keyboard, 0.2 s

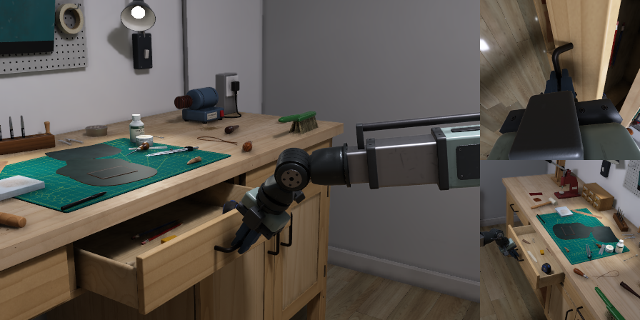R 2 457 1079, -46 83 31, -69 -55 46, 10. Camera 497, 0 25 97, 100 0 0

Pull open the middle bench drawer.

> d35 s24 x10
